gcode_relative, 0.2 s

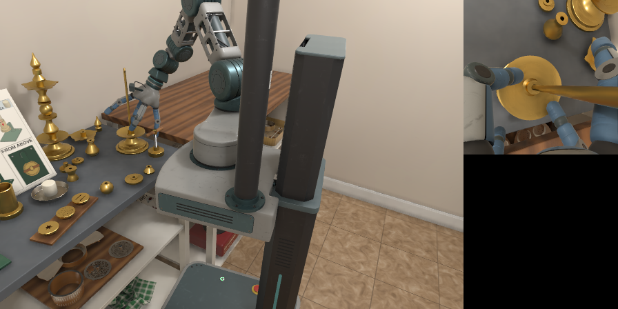R 489 -244 56, 39 35 -85, 53 -84 -10, 52, tips 0 -45 157, 97 0 156, 0 26 157, -97 0 156. Base. Camera -184 729 579, 24 -84 -49, -95 -30 6

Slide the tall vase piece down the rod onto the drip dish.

G91 G1 X1.9 Y-2.9 Z37.2 A0.0 B0.0 C0.0 S52.8
M100 (middle) 0.0 -1.3 0.2
